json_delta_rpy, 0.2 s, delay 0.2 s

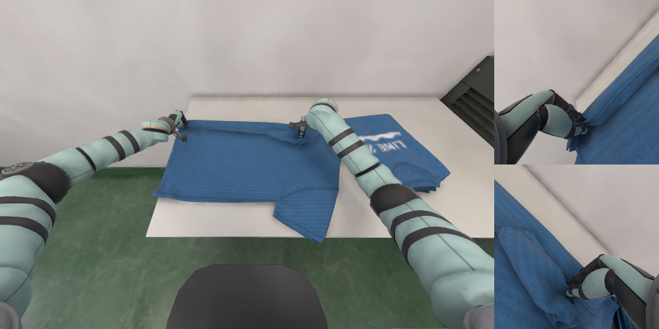R 661 -225 28, 0 0 -100, 99 -17 0, 0, tips 13 33 106, 18 43 106, 3 40 106. L 728 274 25, 47 -5 -88, -88 7 -47, 0, tips 13 -30 106, 18 -40 105, 4 -42 105. Base. Head 0 45. Camera 162 0 517, 58 0 -82, 0 -100 0

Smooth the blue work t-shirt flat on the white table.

{"right": {"position": {"x": 3.5, "y": 0.2, "z": 11.3}, "rotation": {"roll": 0.0, "pitch": -0.9, "yaw": 0.5}}, "left": {"position": {"x": 2.2, "y": 0.5, "z": 4.2}, "rotation": {"roll": 0.5, "pitch": 0.5, "yaw": 0.0}}}
